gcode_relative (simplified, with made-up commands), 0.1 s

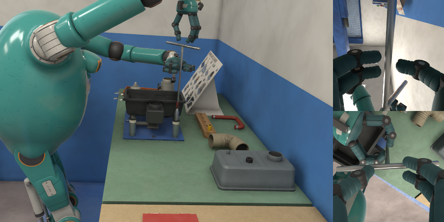R 490 -143 414, 0 -1 -100, 44 -90 1, 40, tips 0 -29 146, 12 28 146, -12 28 147. L 484 -149 292, -18 -98 0, 98 -18 -1, 18, tips 0 18 129, 12 -17 130, -12 -17 131. Base. Camera -34 -1387 572, 34 89 -32, 94 -33 7

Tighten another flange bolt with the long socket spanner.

T1 G91 G1 X-1.5 Y0.5 Z-0.6 A-0.1 B0.2 C13.1 S39.6
T2 G91 G1 X0.0 Y0.0 Z0.0 A0.0 B0.0 C0.0 S17.8
